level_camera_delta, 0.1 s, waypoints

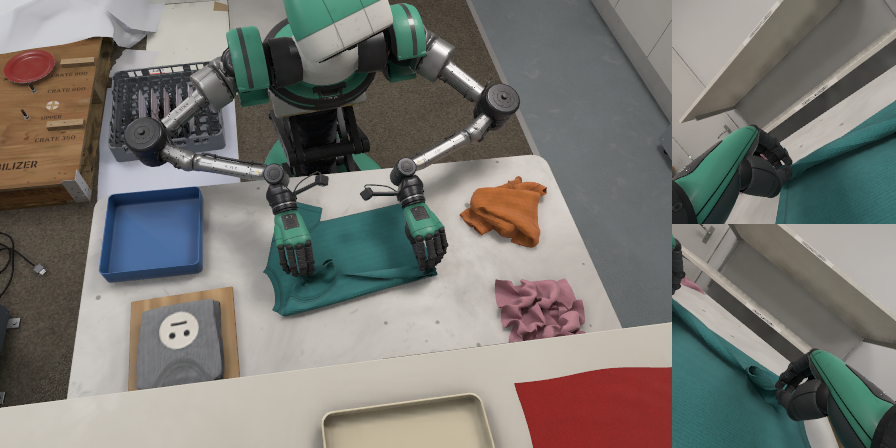R -50 1052 541, 16 85 -51, 24 -53 -81, 0, tips 16 47 122, 21 59 126, 4 56 124, -13 55 122, -28 57 110. L 220 1057 558, 17 79 -58, -23 61 76, 0, tips 16 -46 122, 21 -59 125, 4 -56 124, -13 -56 122, -28 -57 109. Base. Camera 1093, 1 85 53, 100 -2 0

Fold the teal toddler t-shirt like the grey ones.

R499500503502500501529t499475503i499511500m500513501r500514499l500511500 L499499503501500500529t499523503i500489500m501486501r500486499l500486500 B500500501
